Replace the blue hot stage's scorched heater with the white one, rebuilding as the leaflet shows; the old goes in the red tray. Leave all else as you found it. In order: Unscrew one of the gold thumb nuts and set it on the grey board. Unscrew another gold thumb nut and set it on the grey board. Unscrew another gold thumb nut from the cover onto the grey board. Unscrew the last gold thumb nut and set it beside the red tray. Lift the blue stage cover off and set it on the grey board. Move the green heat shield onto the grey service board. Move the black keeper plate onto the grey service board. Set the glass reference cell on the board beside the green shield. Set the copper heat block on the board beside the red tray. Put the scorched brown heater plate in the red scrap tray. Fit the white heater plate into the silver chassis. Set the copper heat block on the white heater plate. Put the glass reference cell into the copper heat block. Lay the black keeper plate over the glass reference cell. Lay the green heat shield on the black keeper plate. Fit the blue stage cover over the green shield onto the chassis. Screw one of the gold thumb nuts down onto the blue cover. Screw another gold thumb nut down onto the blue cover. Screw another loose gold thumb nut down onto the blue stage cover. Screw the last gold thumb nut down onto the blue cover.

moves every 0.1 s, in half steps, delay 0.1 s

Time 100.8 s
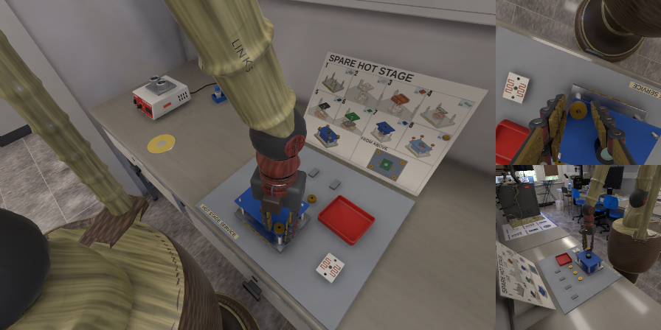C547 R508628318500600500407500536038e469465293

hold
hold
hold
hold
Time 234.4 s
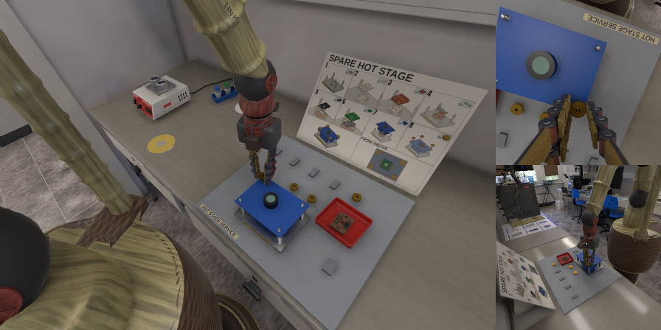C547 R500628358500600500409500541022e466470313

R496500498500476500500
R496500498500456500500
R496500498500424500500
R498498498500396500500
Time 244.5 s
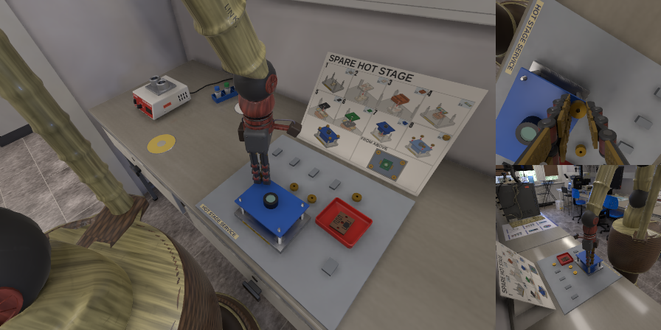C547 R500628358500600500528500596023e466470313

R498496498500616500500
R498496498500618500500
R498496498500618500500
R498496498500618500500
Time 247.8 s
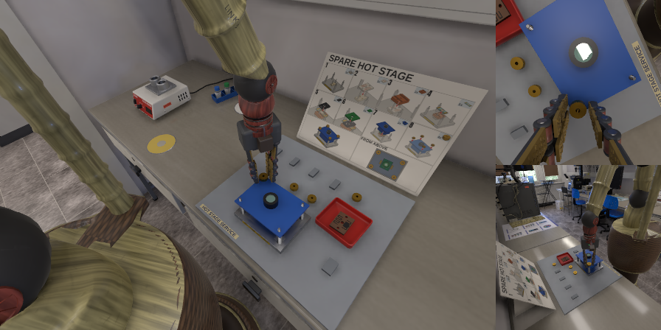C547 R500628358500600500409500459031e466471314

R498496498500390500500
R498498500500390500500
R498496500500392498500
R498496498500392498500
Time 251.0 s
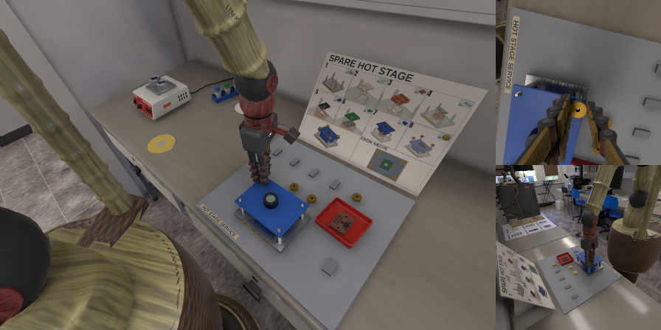C547 R501628358500600500552500585023e466471314

R498498498500596498500
R498496498502612500500
R498496498502614500500
R498496498500614500500
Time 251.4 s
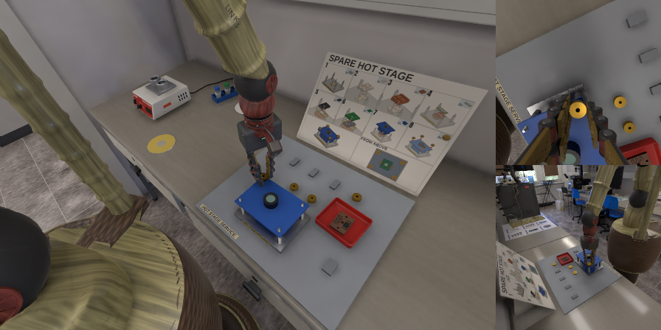C547 R501628358500600500595500530023e466471314

R498496498500614500500
R498496498500614500500
R498496498500614500500
R498496498500614500500
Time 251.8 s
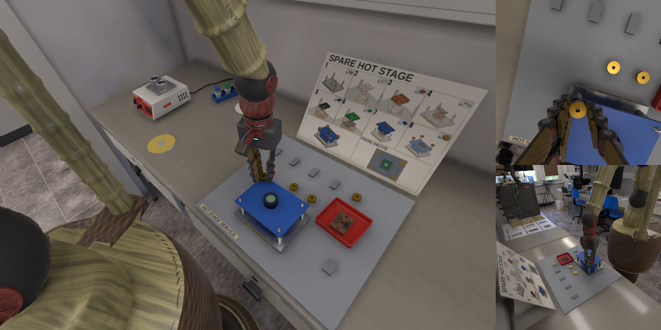C547 R501628358500600500585500448023e466470313

R498496498500614500500
R498496498500614500500
R498496498500614500500
R498496500500614498500
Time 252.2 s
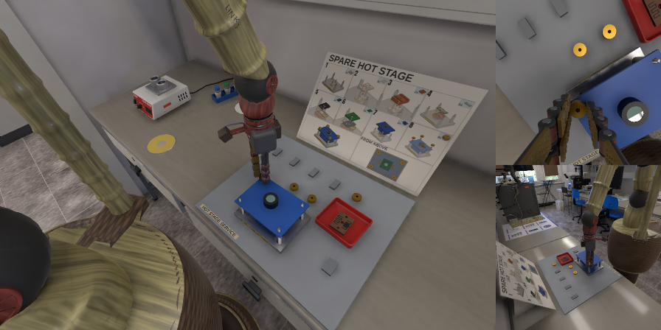C547 R500628358500600500516500401023e466471313

R498496500500614498500
R498496500500614500500
R498496500500614500500
R498496500500614500500
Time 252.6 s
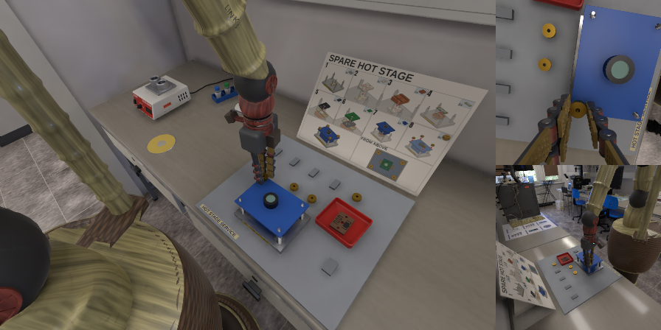C547 R500628358500600500436500423023e466471314

R498496500500616498500
R498498498500616498500
R496498498500606498500
R496498498500568500500
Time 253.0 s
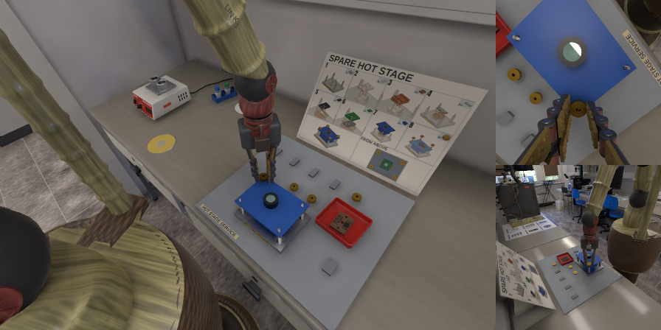C547 R500628358500600500400500497024e466471314

R496498498500526500500
hold
hold
R498496500500500500515
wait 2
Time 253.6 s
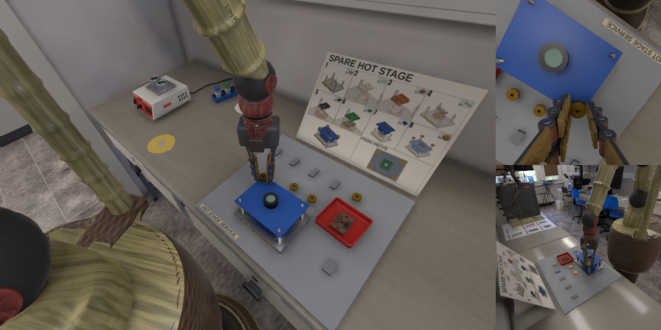C547 R500628358500600500401500517023e466471314

hold
hold
R498498498
hold
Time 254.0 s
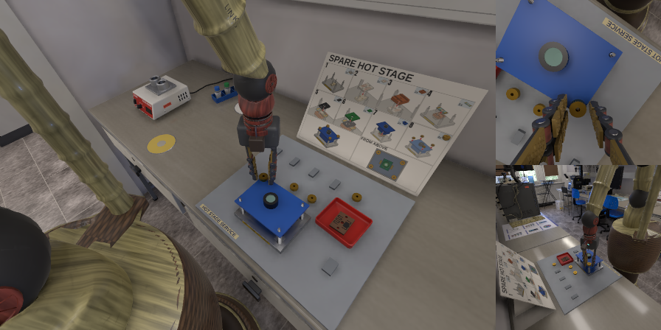C547 R500628358500600500401500517037e466471314

hold
R498492498500496500500
R498474498500480500500
R504456496500460500500
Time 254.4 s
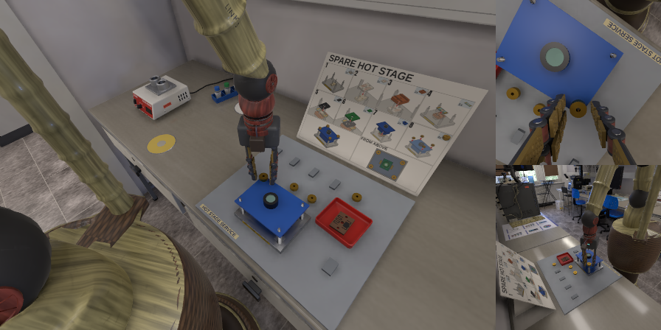C547 R500628358500600500401500514038e466470314

R518456496500434500500
R535468493500414500500
R561484491500406500500
R585492489500404500500
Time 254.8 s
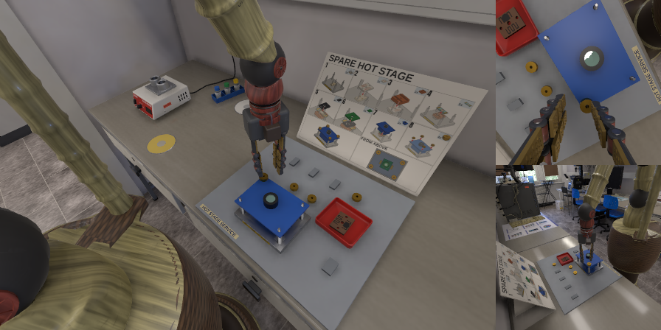C547 R506620357500600500408500462038e465467309

R599496486500404500500
R604498483500404500500
R606496483500404498500
R608496483500404496500
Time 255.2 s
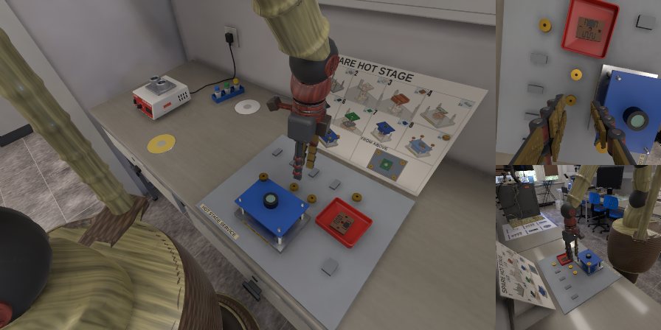C547 R529620355499600500456500410038e476471309

R606498483500404498500
R604504483500404498500
R594520486500404498500
R579536487500404496500
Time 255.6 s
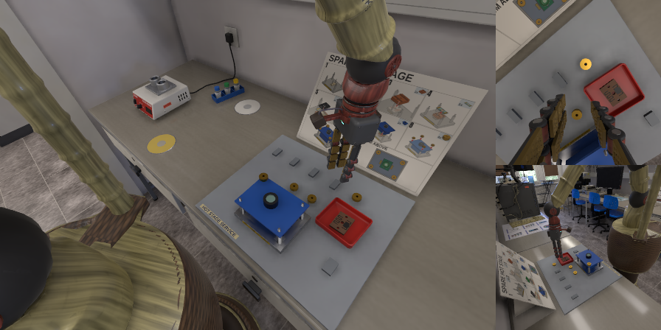C547 R552621352499600500526501403038e489477309

R559554491500404496500
R539566493500406498500
R518566498500422498500
R506556499500444496500
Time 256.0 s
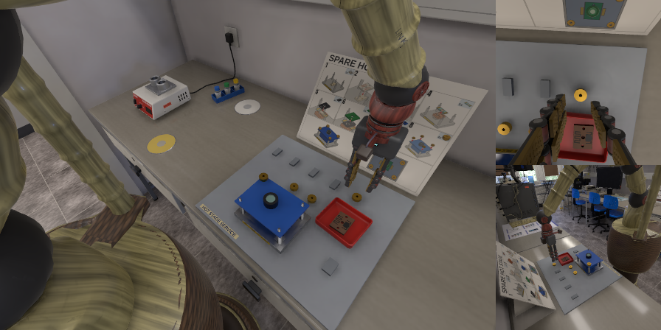C547 R564634350499600500582501443038e500489311

R498530498500472496500
R496506498500492498500
hold
hold
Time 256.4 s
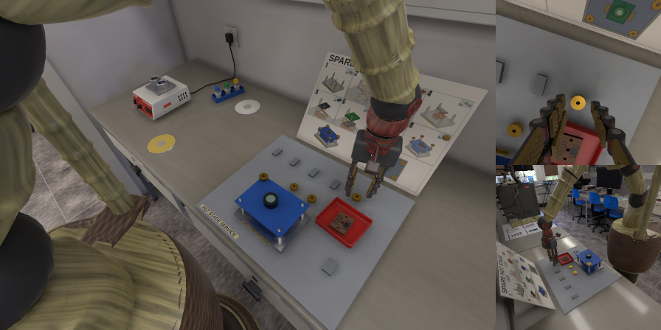C547 R565640350500600500591500459038e503494312

R498512500
R498526502
R496532500
R498524500
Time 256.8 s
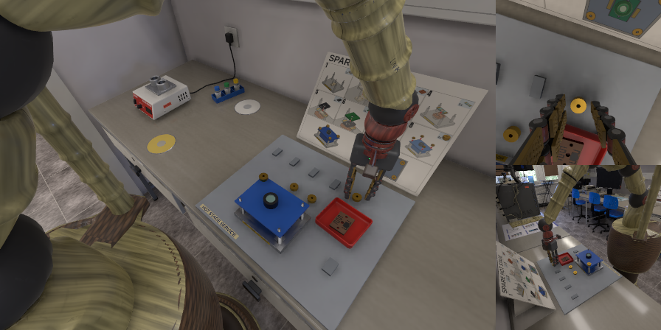C547 R565644350500600500591500459038e505496313

R496512498
hold
hold
hold
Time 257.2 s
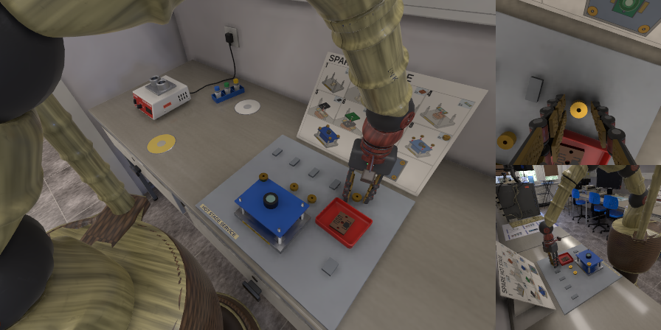C547 R565647350500600500591500458038e506498314

R498496498500500500479
hold
hold
R498496500
hold
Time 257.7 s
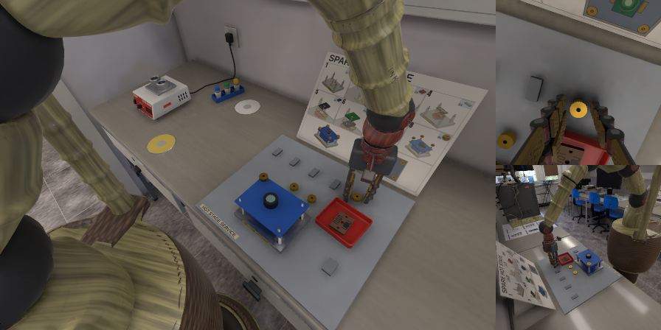C547 R565647350500600500591500458033e506498314

hold
hold
hold
R498494498502496500500
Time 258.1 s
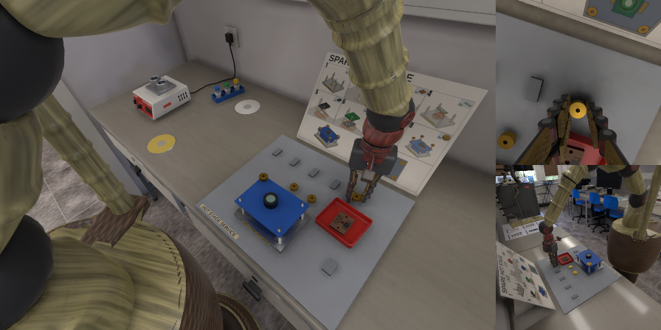C547 R565647350500600500591500458022e506498314

R498482498502486500500
R498466498500472500500
R496444498500454500500
R490428497500440500500
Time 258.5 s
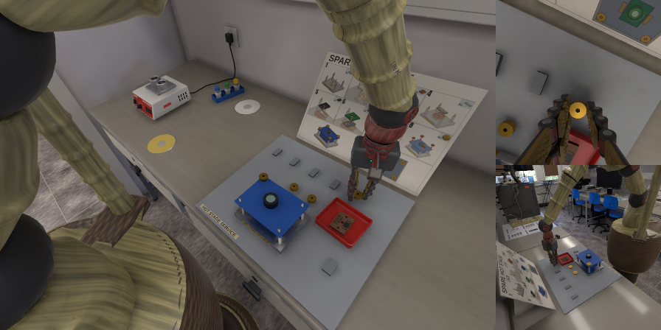C547 R565643350500600500596500473022e505496313

R481420490500434500500
R465422481498432500500
R452436472500432500500
R439452467500434500500
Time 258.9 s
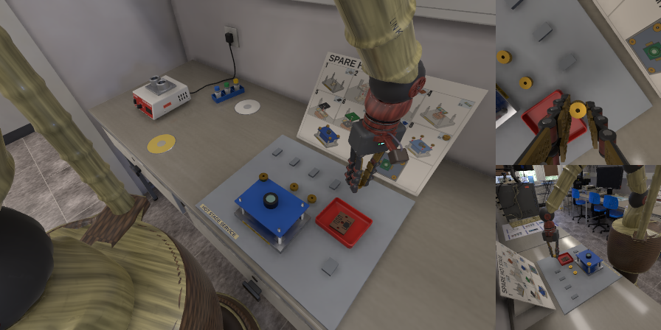C547 R560627347501600500597499523022e497485309

R423470459500434502500
R412484452498434502500
R408494450498434500500
R408496450500432500500
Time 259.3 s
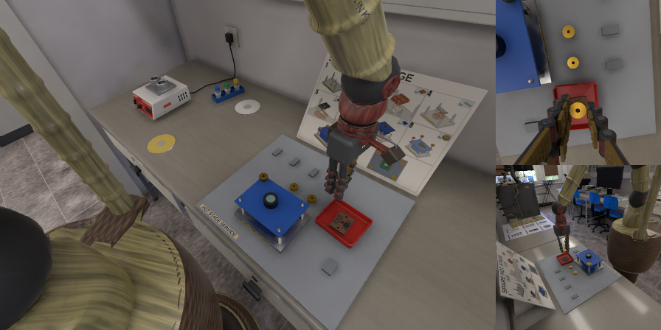C547 R543622338501600500575499567022e486474302

R406496450500432502500
R406498450498434502500
R410498450498434502500
R412498452500434502500
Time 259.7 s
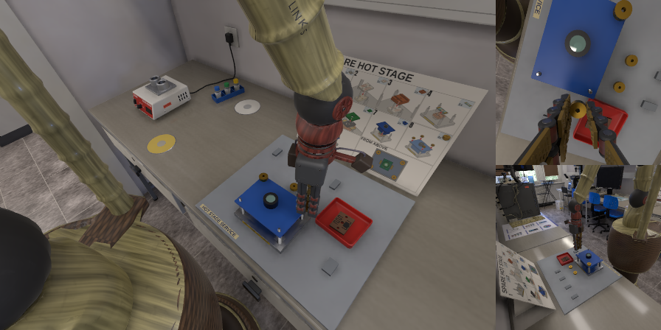C547 R523622327501600500533500594022e474467296

R427496460500434502500
R442498469500436502500
R465508481500446500500
R483516491500462500500
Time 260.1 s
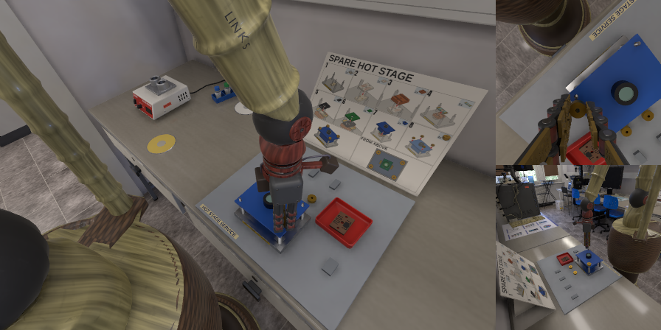C547 R509622319500600501485499599022e465462291

R490512495498480502500
hold
hold
hold
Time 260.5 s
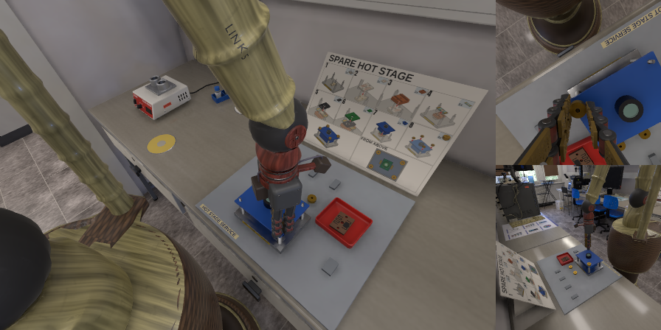C547 R508625319500600500472500596022e466463292

hold
R498500500
R498506502
R498508500
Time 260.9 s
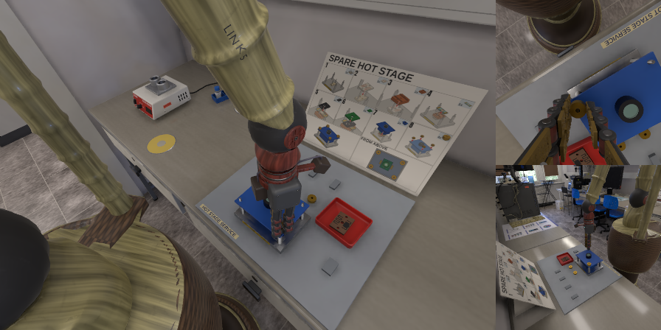C547 R508625319500600500472500596022e466464292

R498506500
R498504498
R496504498
R496502498
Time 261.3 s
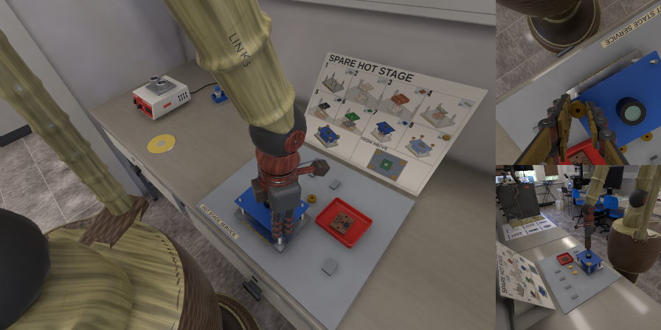C547 R508627319500600500472500596022e468465293

hold
hold
R498500498500548500500
R498500498500598500500
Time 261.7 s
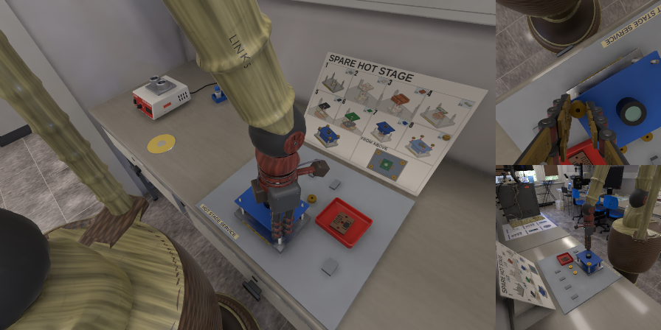C547 R508627319500600500476500597022e468465293

R498500498500616500500
R498500498500618500500
R498500498500620500500
R498500498500620500500
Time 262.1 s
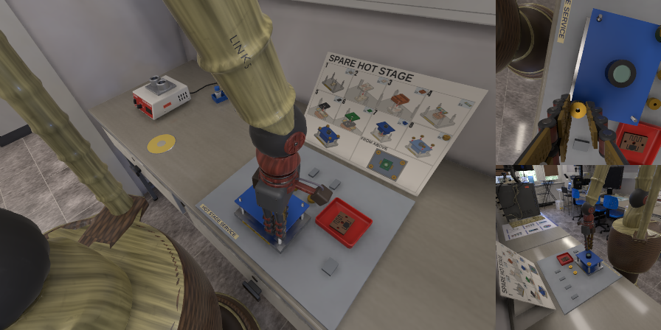C547 R508627319500600500558500581022e468465293

R498500498500618500500
R498500498500618500500
R498500498500620500500
R498500498500620500500
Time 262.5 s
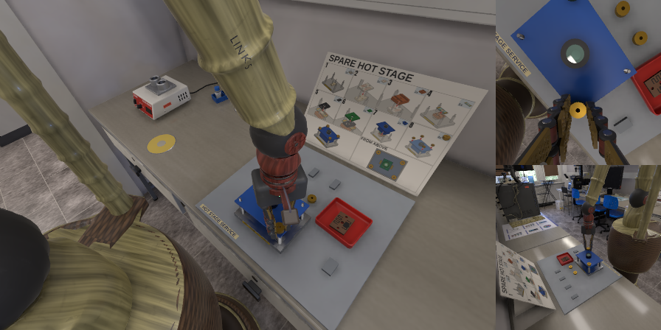C547 R508627319500600500600500507022e468465293

R498500498500618500500
R496500498500618500500
R496500498500620500500
R496500498500620500500
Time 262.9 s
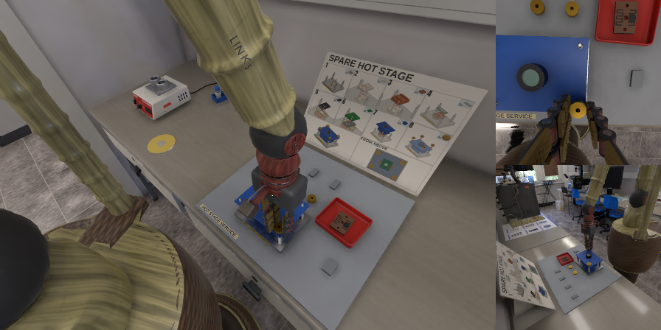C547 R508627319500600500568500427022e468465293

R496500498500618500500
R496500498500618500500
R496500498500620500500
R496500498500620500500
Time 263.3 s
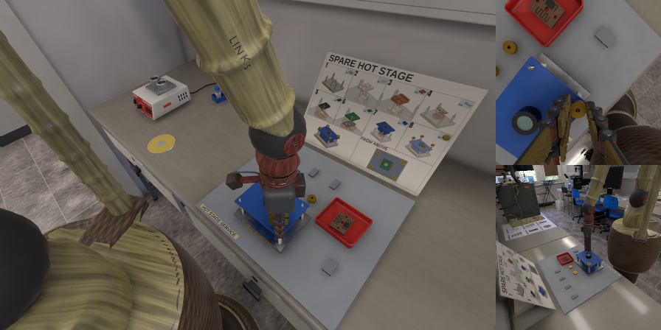C547 R508628318500600500487500401022e468465293

R496500498500618500500
R496500498500618500500
R496500500500620500500
R496500500500620500500
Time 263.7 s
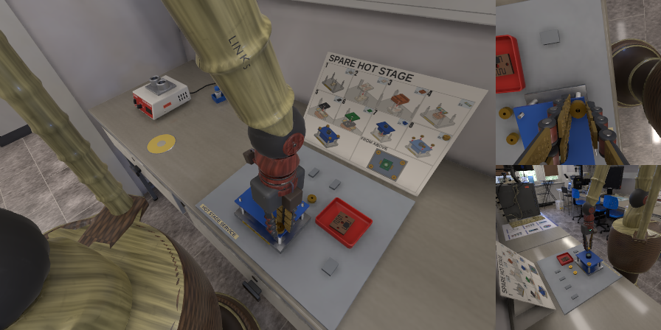C547 R508628318500600500415500447022e468465293

R496500500500618500500
R498500500500618500500
R498500500500620500500
R498500500502612500500
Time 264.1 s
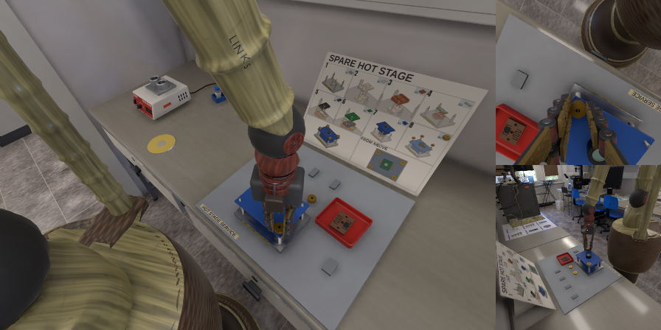C547 R508628319500600500405500532022e468465293

R498500498502570500500
R498500498500526500500
hold
hold
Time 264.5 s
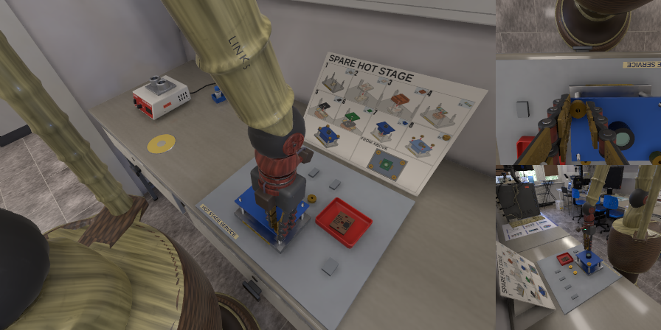C547 R508628319500600500427500568022e468465293

R498496498
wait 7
R498496498500500500510
R498498498500498500509
R498500498500494500500
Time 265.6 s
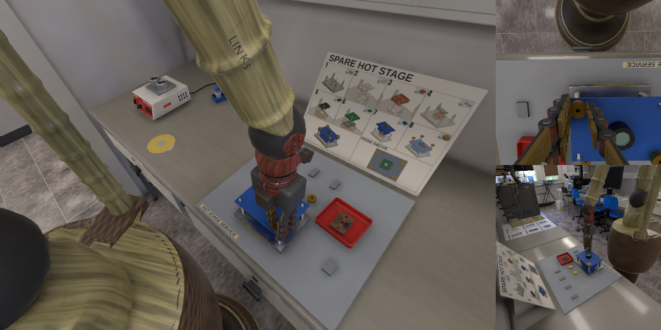C547 R508628319500600500427500568022e468465293

R498500500500478500500
R498500500500456500500
R498498498500424500500
R496496498500396500500
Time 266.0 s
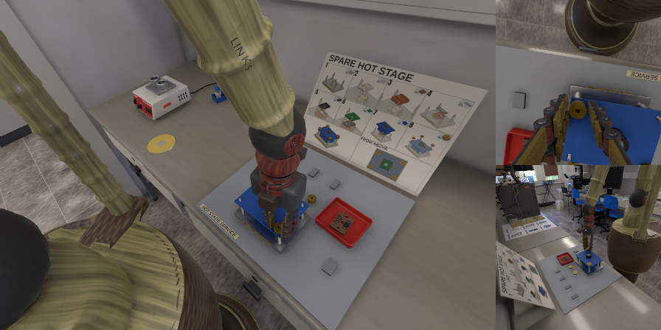C547 R508628319500600500412500548032e469465293

R496496498500384500500
R498496498500382500500
R498496498500382500500
R498496498500382500500
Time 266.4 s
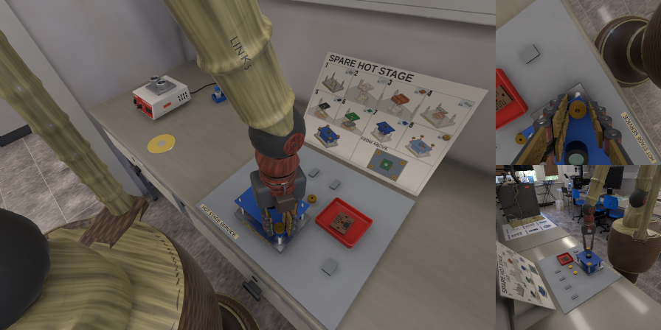C547 R508628318500600500406500465031e469465293

R498498498500382500500
R498498498502382500500
R498496498500382500500
R498496500500382500500
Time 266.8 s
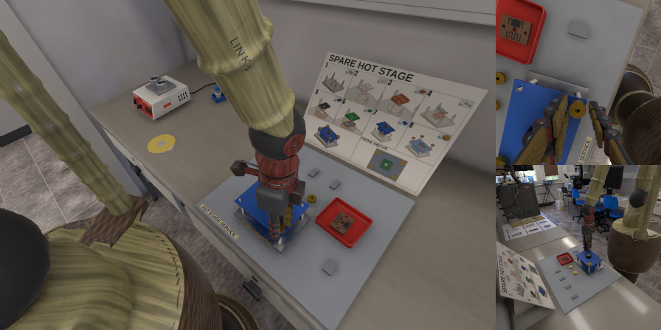C547 R508628318500600500468500405031e469465293

R498496500500382500500
R500498498500382500500
R500496498500382500500
R498496500500382500500
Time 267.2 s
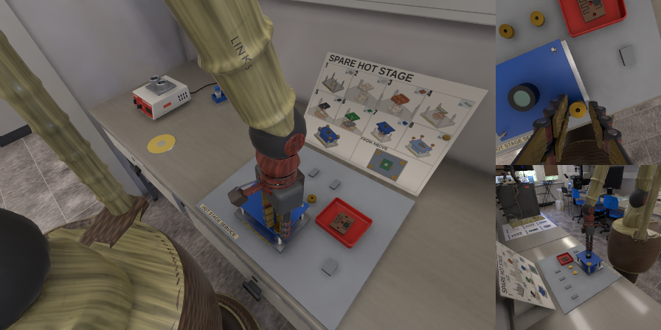C547 R508628318500600500554500416031e469465293

R498496500500382500500
R496498500500380500500
R498498500500382500500
R498498500500382500500
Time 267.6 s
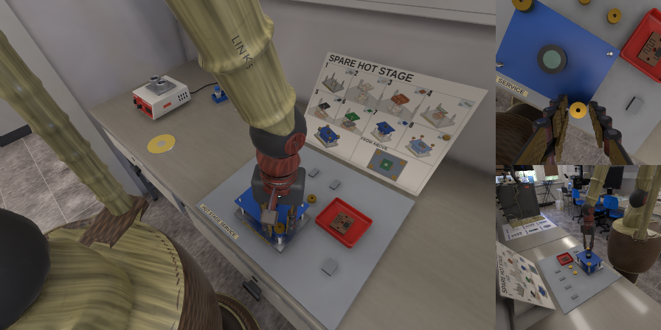C547 R508628319500600500599500489031e469465293

R498496500502382500500
R496496498502382500500
R496496498500382498500
R498498500500390498500
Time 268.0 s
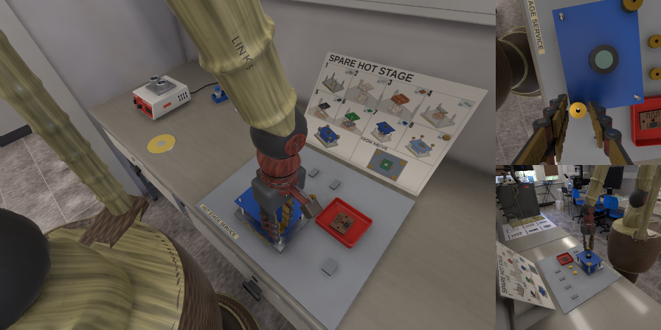C547 R508628319500600500571500570031e469465293

R498496500500430500500
hold
hold
hold
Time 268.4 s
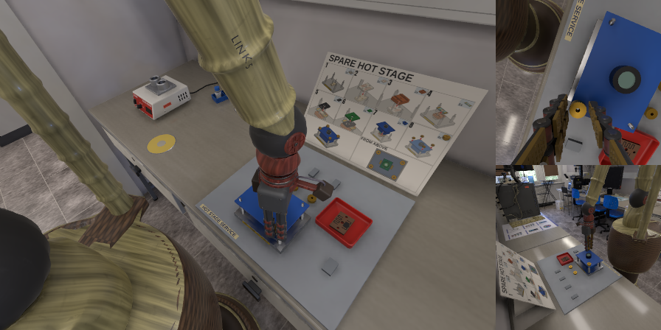C547 R508628319500600500536500593031e469465293

R496498498500502500489
R498498500500504500500
R498498500500508500500
R498496498500514498500
R498496498500522498500
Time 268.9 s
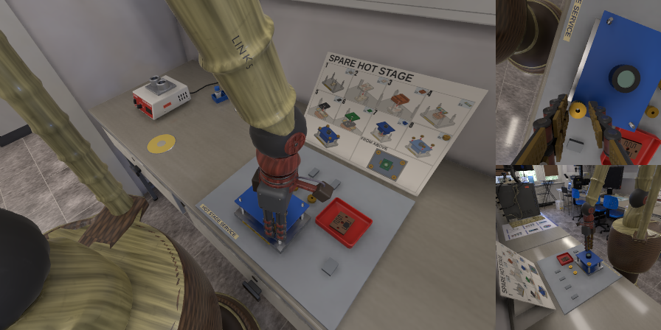C547 R508628319500600500539500592029e469465293

R498496500500536500500
R498496500500570500500
R498496500500602500500
R498496498500614500500
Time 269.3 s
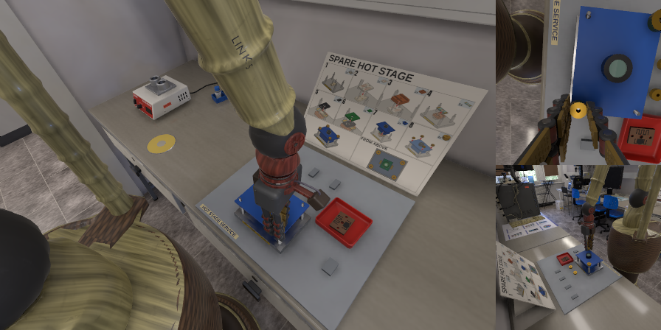C547 R508628319500600500566500575023e469465293

R498496498502618500500
R498496498500620500500
R498496498500620500500
R498496498500618500500
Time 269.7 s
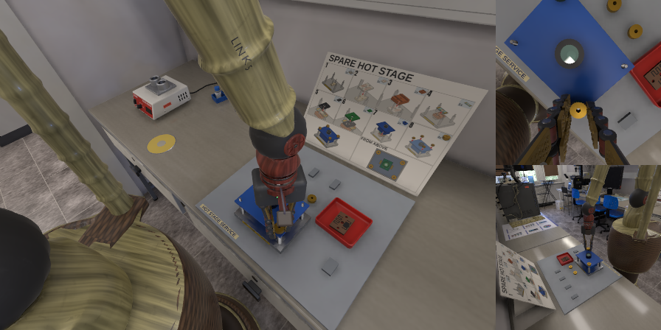C547 R508628319500600500600500497023e469465293

R498496498500618500500
R498496498500618500500
R496496498500618500500
R496496498500618500500
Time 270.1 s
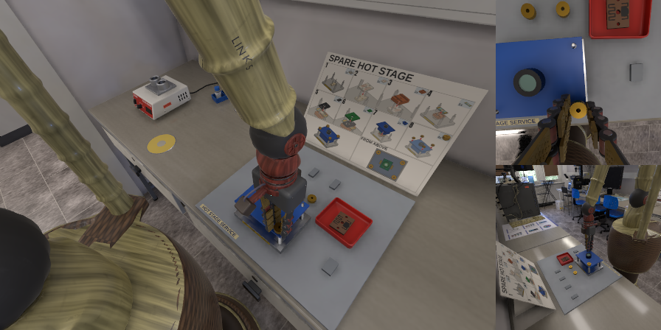C547 R508628319500600500560500420023e469465293

R496496498500618500500
R496496498500620500500
R496496498500620500500
R496496498500618500500
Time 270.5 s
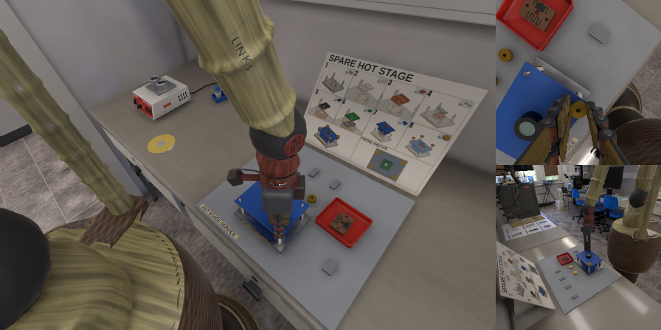C547 R508628319500600500476500403023e469465293

R496496498500618500500
R496496498500618500500
R496496500500618500500
R496496500500620500500
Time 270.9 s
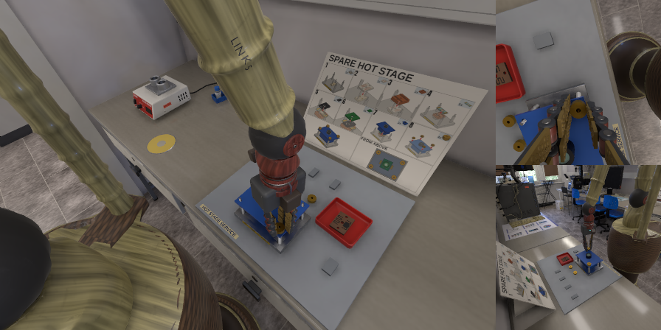C547 R508628319500600500409500458023e469465293

R496496500500620500500
R496496500500618500500
R496496500500610500500
R496496500500570500500
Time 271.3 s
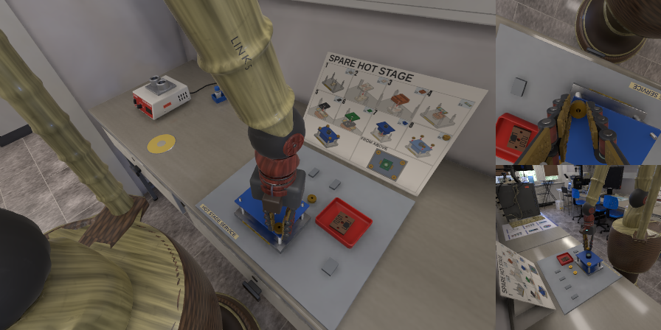C547 R508628319501600500410500544023e469465293

hold
hold
R496496500500500500500
hold
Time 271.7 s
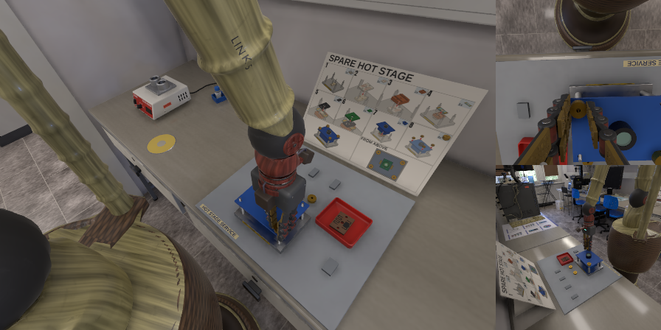C547 R508628319501600500428500570023e469465293

hold
R498496500500500500500
hold
hold
